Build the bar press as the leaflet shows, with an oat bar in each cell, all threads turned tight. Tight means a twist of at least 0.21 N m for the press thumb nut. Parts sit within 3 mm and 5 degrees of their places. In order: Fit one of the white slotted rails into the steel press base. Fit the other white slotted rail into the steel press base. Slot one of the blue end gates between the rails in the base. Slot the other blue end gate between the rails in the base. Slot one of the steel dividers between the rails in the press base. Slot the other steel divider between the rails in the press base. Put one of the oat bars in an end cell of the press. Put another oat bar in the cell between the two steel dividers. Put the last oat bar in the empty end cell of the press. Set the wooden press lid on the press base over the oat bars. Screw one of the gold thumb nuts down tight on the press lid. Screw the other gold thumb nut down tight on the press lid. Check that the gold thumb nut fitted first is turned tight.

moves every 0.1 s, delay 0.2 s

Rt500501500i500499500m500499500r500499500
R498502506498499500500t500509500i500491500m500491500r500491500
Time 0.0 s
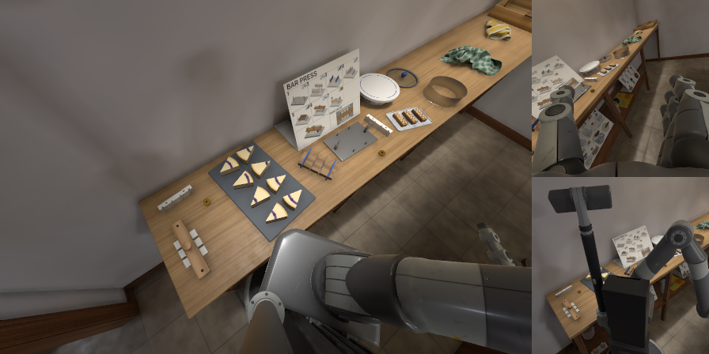C562 R657632267537519591583537458152t500408676i530590678m500590678r470590678e597533236

R496504515496497500500t500512500i500488500m500488500r500488500
R494505522495495500500t500511499i500489499m500489499r500489499
R494506523494495499500t500508499i500490499m500490499r500490499
R493507526493494499500t500507500i500489500m500489500r500489500
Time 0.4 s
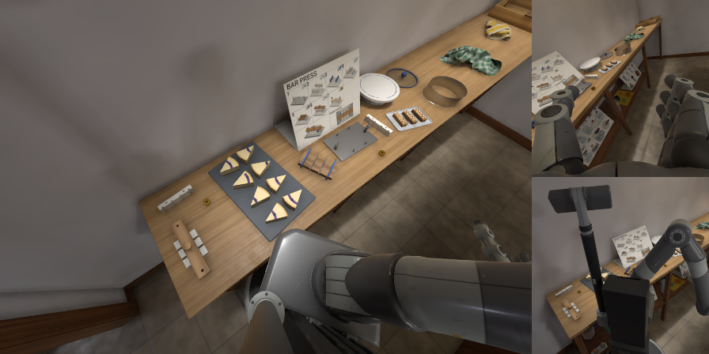C562 R656633271534522591585535460139t500417677i530580679m500580679r470580679e596532238

R490508532492492500500t500506500i500488500m500488500r500488500
R487510540490490499500t500507500i500488500m500488500r500488500
R484512549489487499500t500507499i500488500m500488500r500488500
R481513554488485499500t500508499i500488500m500488500r500488500
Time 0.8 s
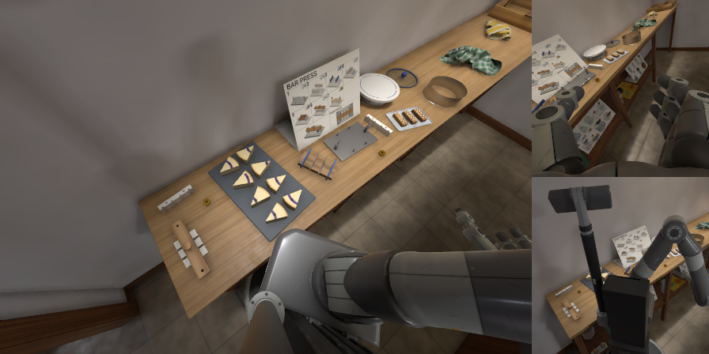C562 R652637284524532591589530466118t500425676i530566678m500566678r470566678e593530244

R480513554488485498500t500509499i500488500m500488500r500488500
R478512554489484498500t500510500i500488500m500488500r500488500
R476512553490483499500t500510500i500488500m500488500r500488500
R474511553490482499500t500511500i500488500m500488500r500488500
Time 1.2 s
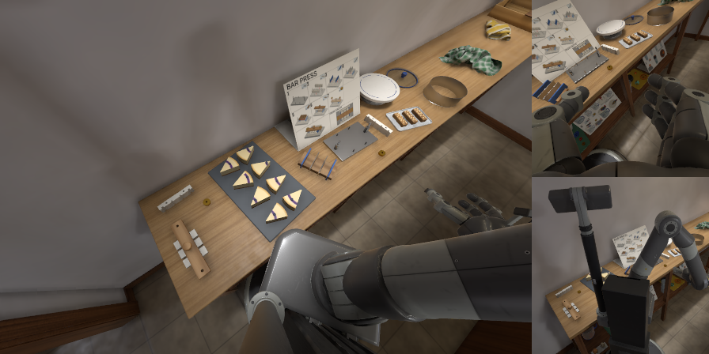C562 R643643307505547588596523482094t500434676i530552678m500552678r470552678e588528253

R472510552491481498500t500511500i500488500m500488500r500488500
R469510550492480498500t500511500i500488500m500488500r500488500
R466509548493480499500t500512500i500488500m500488500r500488500
R463507546494480499500t500512500i500495500m500495500r500495500
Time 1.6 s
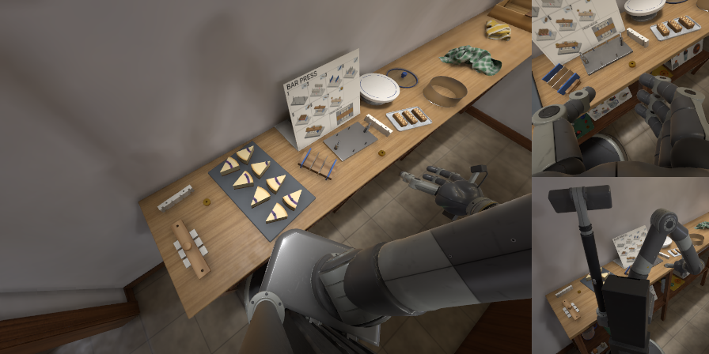C562 R631649330482559578598521507069t500446676i530538678m500538678r470538678e586528263

R459504543494480499500t500512500i500495500m500495500r500495500
R454502539494480499500t500512500i500496500m500496500r500496500
R451500534495480499500t500512500r500497500
R448497527495480499500t500501500i500499500m500499500r500499500
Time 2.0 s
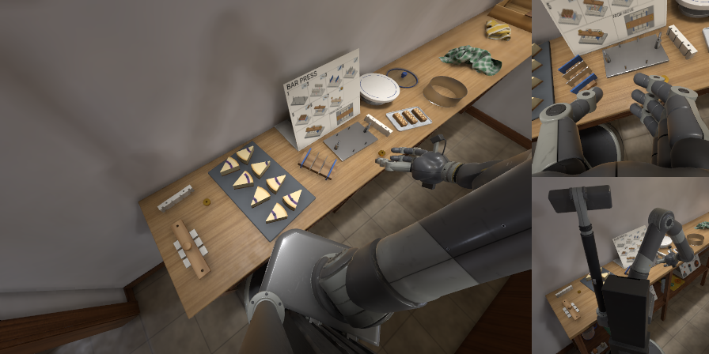C562 R613652350460567563591521535047t500459676i530529678m500529678r470529678e586530273

R444494521494481498500t500506498i500496499m500496499r500496499
R442493516495482498500t500504500i500499500m500499500r500499500
R441494514496482498500i500501500m500501500
R442495511497482498500t500503501i500502501m500502501
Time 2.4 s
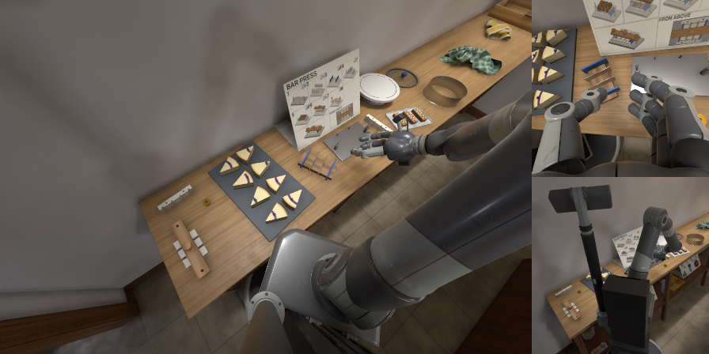C562 R589650361446572543578523558036t500467675i530525678m500525678r470526678e580530280

R442497509498482497500t500504499i500498500m500498500r500498500
R440498506499482497500t500510497i500494499m500494499r500495499
R439499504499482497500t500501500i500501500m500501500r500501500
R440501501500483496500i500502500m500502500
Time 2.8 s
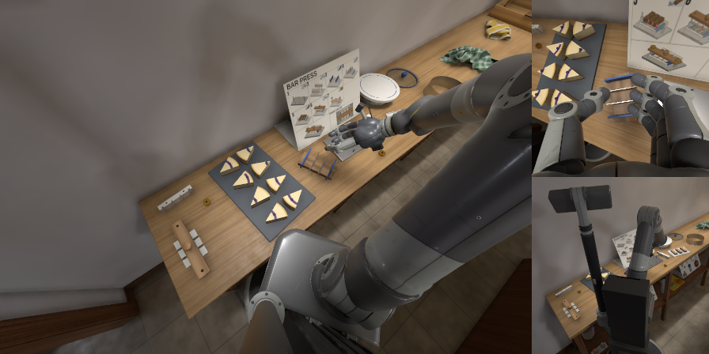C562 R563649365440576524560523577031t500471675i530525678m500525678r470525678e573529283

R440502499501483495500
R439504496502483495500
R440506494503483494500
R441507491503484494500
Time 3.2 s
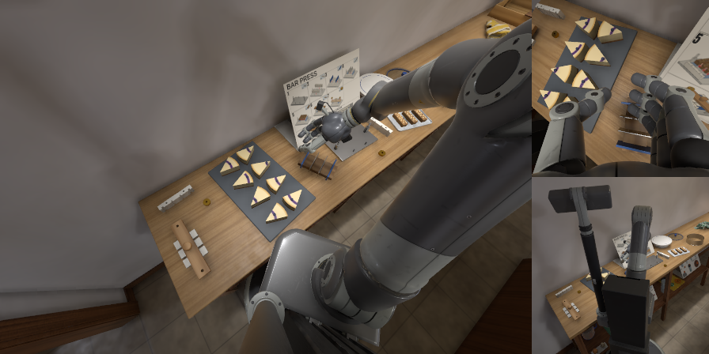C562 R536650365441580508539520590031t500472675i530526678m500526678r470526678e565528286

R441507489503484493500
R441508487504484492500
R441508486505484492500
R442507484505484493500
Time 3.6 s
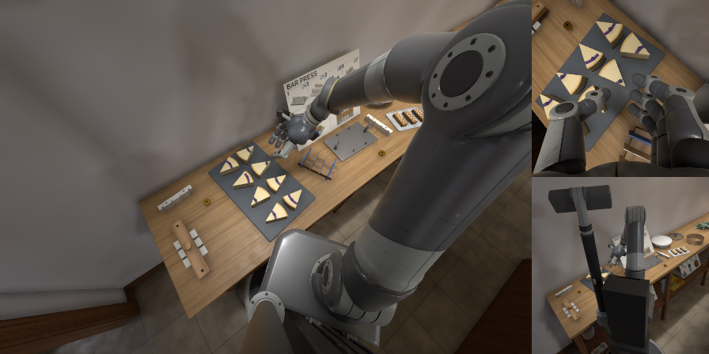C562 R510653360449586498517513598031t500472676i530526678m500526678r470526678e556528288

R442505483505485493500
R442505483505485493500
R443505481505485493500
R444504480505486494500
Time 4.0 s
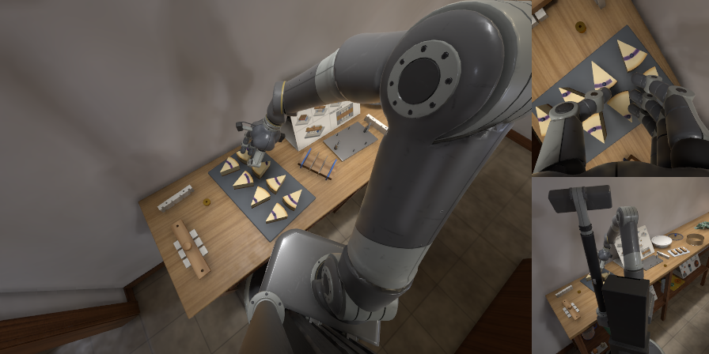C562 R484656353460592493494505600031t500472676i530526678m500526678r470526678e546529290

R445502479506486494500
R446502478506486493500
R447502477506487493500
R448501477507487493500
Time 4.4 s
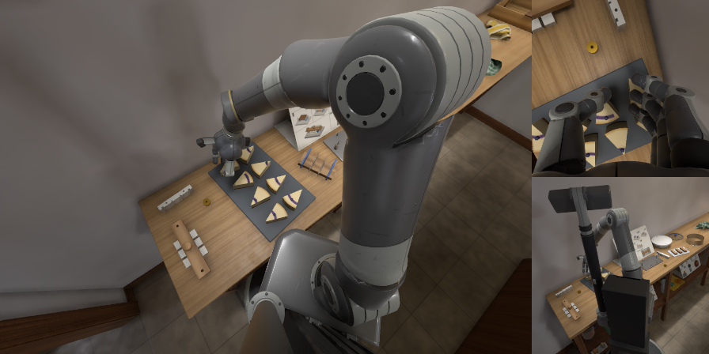C562 R460658344472596493472499596031t500472676i530526678m500526678r470526678e533531292

R449500477507487493500
R448502476506487493500
R449505477506488493500
R451510478505488493500
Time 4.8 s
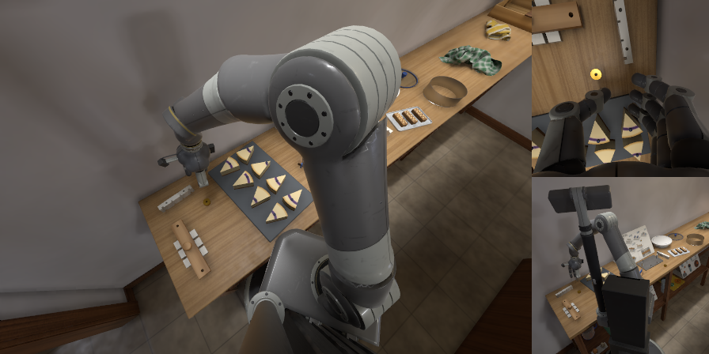C562 R437659335484599497453495588031t500472676i530526678m500526678r470526678e518534291

R454514478505488493500
R464519483504491495500
R478522490502495497500
R491517495501497499500
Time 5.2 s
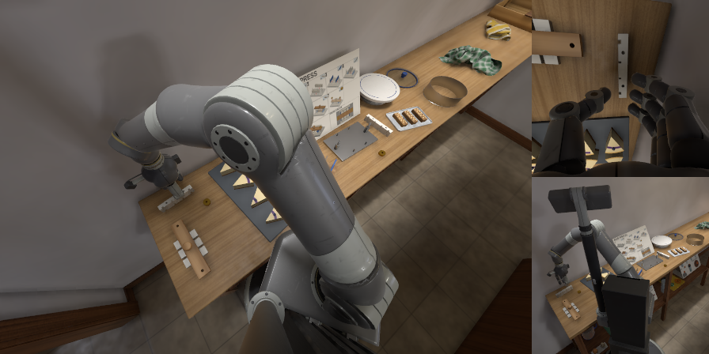C562 R417664325495600503437495578031t500472676i530526678m500526678r470526678e500543289

R498508498
hold
hold
hold
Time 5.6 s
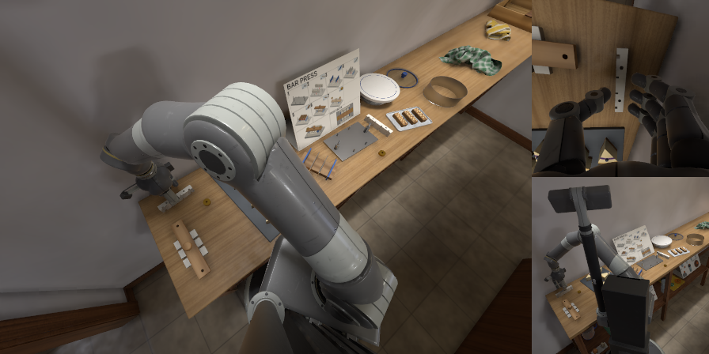C562 R413670323497600504434495575031t500472676i530526678m500526678r470526678e493549290

hold
R499508501
R498516502
R498520501
R499518500
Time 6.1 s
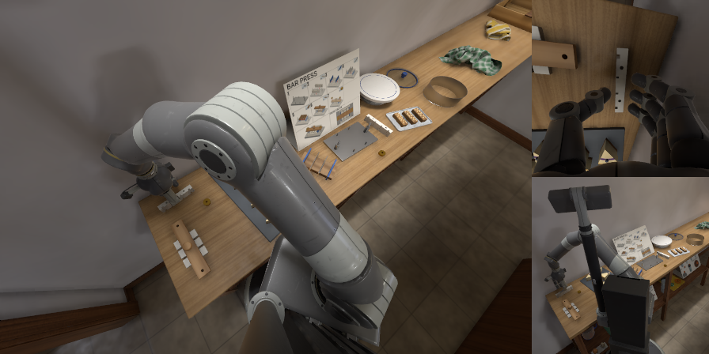C562 R412671323497600504434495575031t500472676i530526678m500526678r470526678e492549290

R500516500
R500512500
R500507500
hold
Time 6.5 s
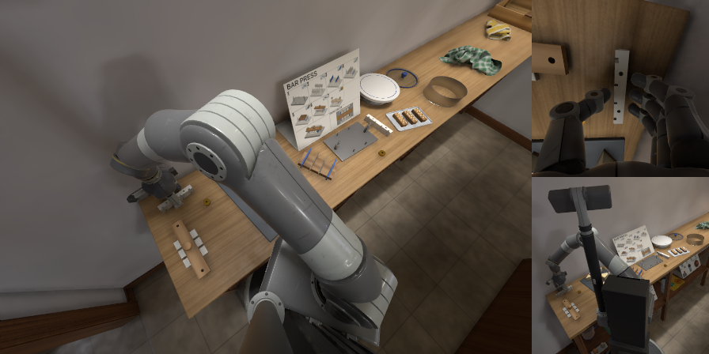C562 R412679324497600504434495575031t500472676i530526678m500526678r470526678e489553292

hold
hold
hold
Rt500504500i500495500m500495500r500496500
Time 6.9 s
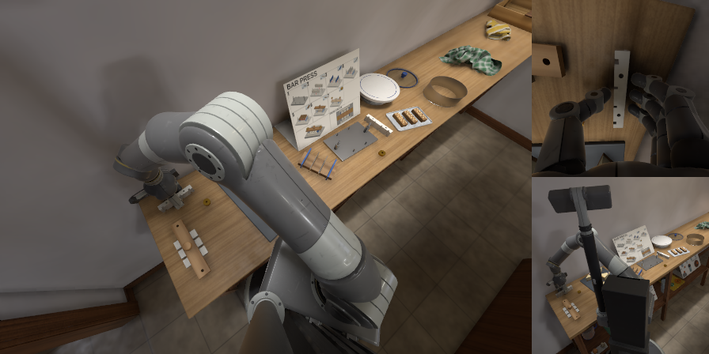C562 R412681324497600504434495575031t500472676i530526678m500526678r470526678e489554292

hold
Rt500504500r500496500
Rt500504500i500495500m500495500r500496500
Rt500504500i500495500m500495500r500496500
Rt500504500i500495500m500495500r500496500
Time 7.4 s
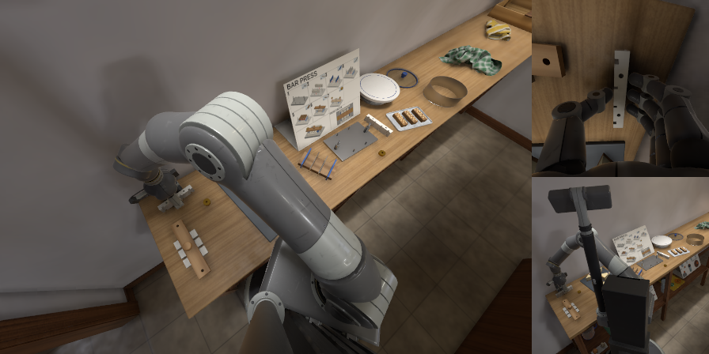C562 R412681324497600504434495575023t500475676i530522678m500522678r470522678e489554292

Rt500504500i500495500m500495500r500496500
Rt500499500i500501500m500501500r500496500
Rt500501500i500499500m500499500r500499500
Rt500505498i500498499m500497499r500499499
Rt500509497i500495498m500495498r500498499
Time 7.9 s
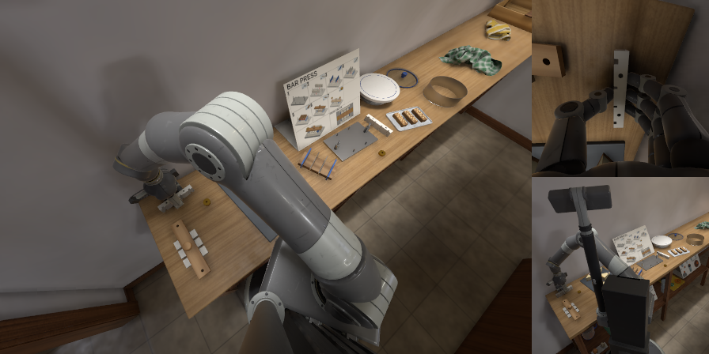C562 R412681324497600504434495575017t500477676i530518679m500518679r470518678e489554292

Rt500510496i500495498m500495498r500497498
Rt500509497
Rr500496499
R500493500
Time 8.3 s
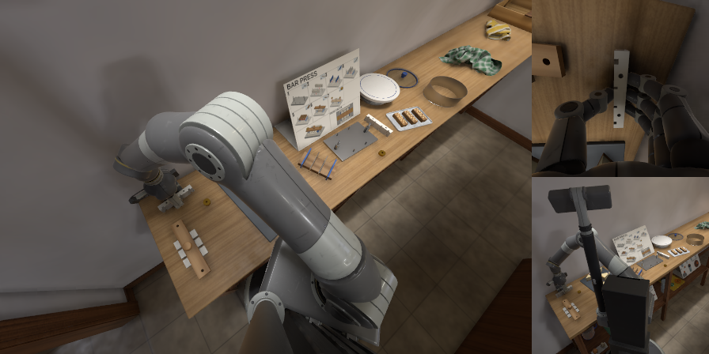C562 R412681324497600504434495575016t500479675i530517678m500517678r470518678e489554292

R500483500
R501471501500501500500
R503461501500502500500
R513460507500508501500
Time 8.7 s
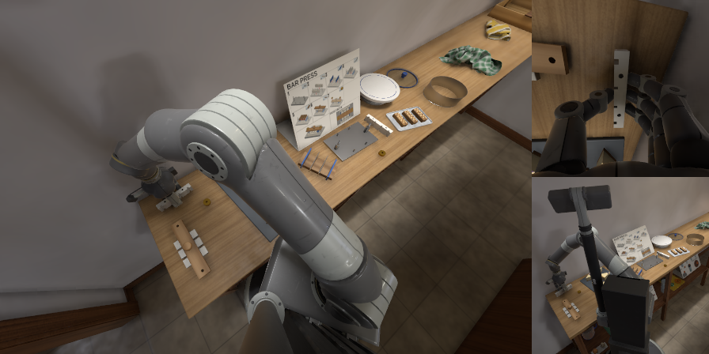C562 R412678324497600504434495575016t500479675i530517678m500517678r470518678e490552291

R529469515499518501500
R541480522498525500500
R545489524498528500500
R546494524499529500500
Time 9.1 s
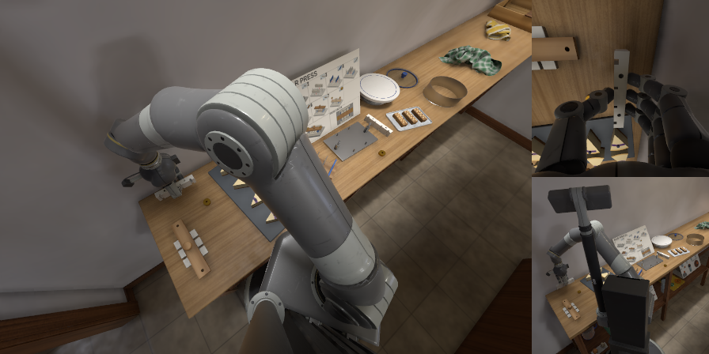C562 R420661328496600504450495586016t500479675i530517678m500517678r470518678e498544288

R547497524499529500500
R548498525498529500500
R548499525498529500500
R549499525499529500500
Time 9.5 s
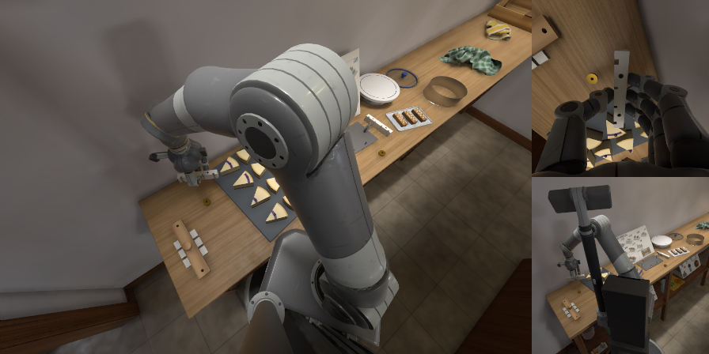C562 R441659339497600503492496600016t500479675i530517678m500517678r470518678e508537287

R551499524499529500500
R553499523499528500500
R555499523499527499500
R555498522499527499500
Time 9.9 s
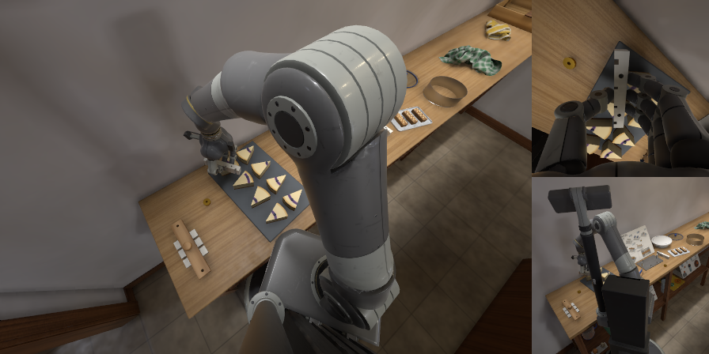C562 R463659350497600502536499593016t500479675i530517678m500517678r470518678e516533287

R555498521499526500500
R556497520499524500500
R557497518499523499500
R557497516499521499500
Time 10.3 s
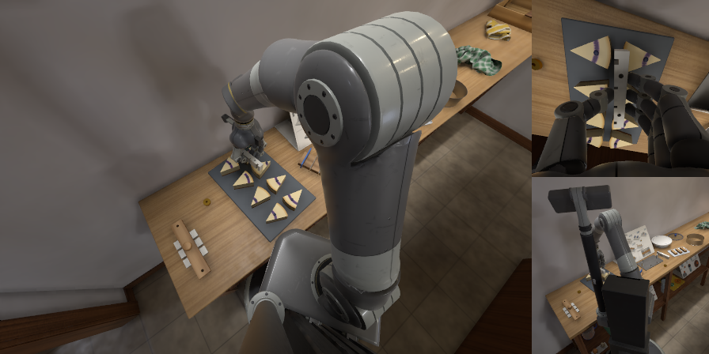C562 R487658359498600502570500571016t500479675i530517678m500517678r470518678e524531287

R557497515499520499500
R558496514499519499500
R558496512499517498500
R558496511499516498500
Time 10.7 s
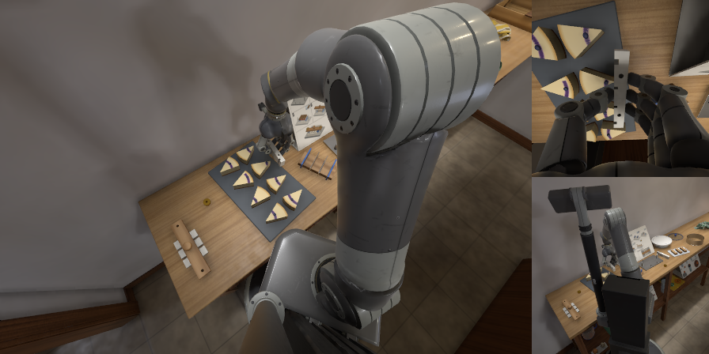C562 R513657366499600500589501545016t500479675i530517678m500517678r470518678e530530288

R558496511499517499500
R558496512499519499500
R558497512500520498500
R558497511500521498500
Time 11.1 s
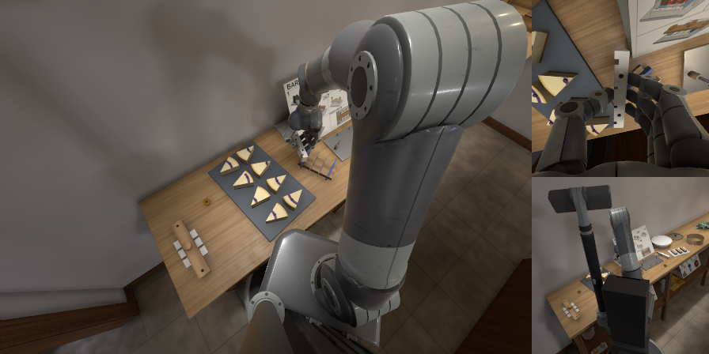C562 R538655371500600499598500520016t500479675i530517678m500517678r470518678e536530290

R558497511499523498500
R558497512500525499500
R557498512500527498500e508511520
R557498512500528498500e507514522
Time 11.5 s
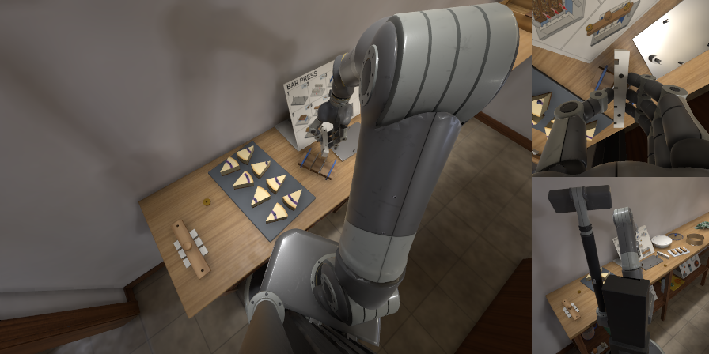C562 R564654377502600497599498486016t500479675i530517678m500517678r470518678e541532296

R553499512500528498500
R552501511500528498500
R550503511501528498500
R547507510501527498500
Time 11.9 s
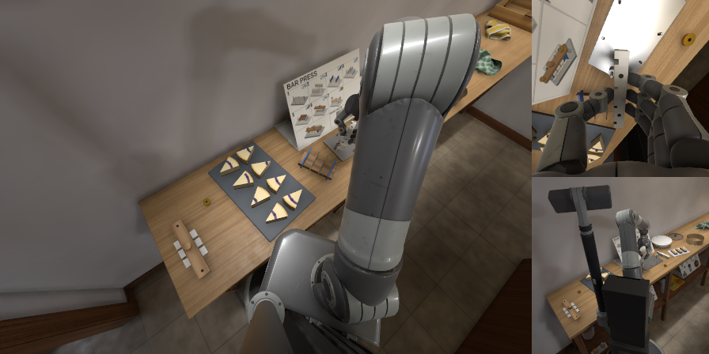C562 R588653382502600496584496446016t500479675i530517678m500517678r470518678e545538305

R541512509501523498500
R530519506501517498500
R516526503501509499500
R504530501
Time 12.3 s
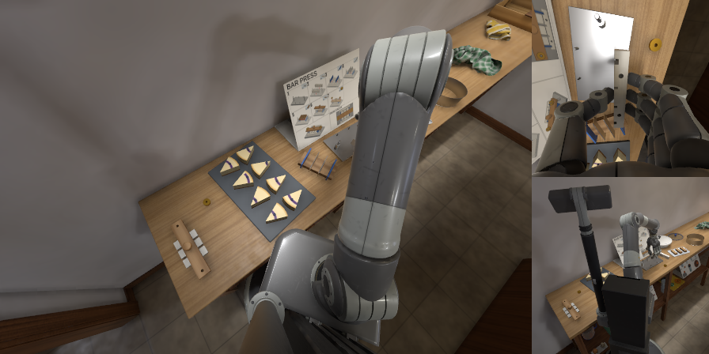C562 R608658386503600495558494418016t500479675i530517678m500517678r470518678e551547316

R500529500
R500520499500500499500
R500509499
hold
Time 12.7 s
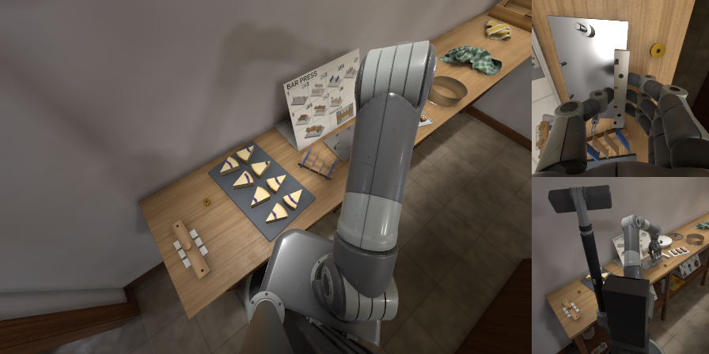C562 R610670386503600495553494416016t500479675i530517678m500517678r470518678e554553322

hold
hold
R500501500500500501500
R500503500501501501500
R500504500
